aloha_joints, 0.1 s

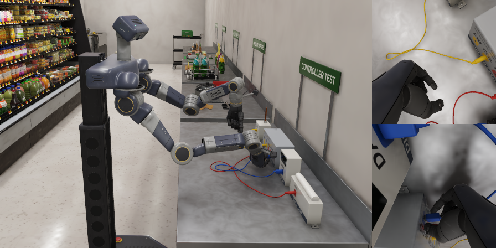R joints 9 50 -22 47 55 -65 138, 713 -55 48, 66 74 -11, -22 5 -97, 10, tips 15 29 125, 15 65 126, 6 43 74, -10 40 66, -22 39 59. L joints 7 67 -41 64 36 -115 129, 593 86 127, 13 -54 -83, 8 -83 55, 11, tips 15 -28 125, 15 -65 126, 7 -44 74, -10 -41 66, -21 -39 60. Torso joints 569. Base. Camera 306 -1646 706, 1 95 -30, 100 0 1
[0.130, 1.162, -0.722, 1.113, 0.635, -2.015, 2.254, 0.12, 0.015, -0.028, 0.125, 0.015, -0.065, 0.126, 0.007, -0.044, 0.074, -0.010, -0.041, 0.066, -0.021, -0.039, 0.060, 0.150, 0.871, -0.389, 0.828, 0.965, -1.142, 2.411, 0.11, 0.015, 0.029, 0.125, 0.015, 0.065, 0.126, 0.006, 0.043, 0.074, -0.010, 0.040, 0.066, -0.022, 0.039, 0.059, 0.569, 0.000, 0.000, 0.000]

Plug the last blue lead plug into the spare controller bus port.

[0.129, 1.162, -0.722, 1.112, 0.635, -2.015, 2.254, 0.12, 0.015, -0.028, 0.125, 0.015, -0.065, 0.126, 0.006, -0.044, 0.074, -0.010, -0.041, 0.067, -0.021, -0.039, 0.060, 0.152, 0.867, -0.393, 0.836, 0.960, -1.144, 2.410, 0.10, 0.015, 0.029, 0.124, 0.015, 0.064, 0.125, 0.006, 0.043, 0.074, -0.010, 0.040, 0.066, -0.021, 0.040, 0.058, 0.569, 0.000, 0.000, 0.000]
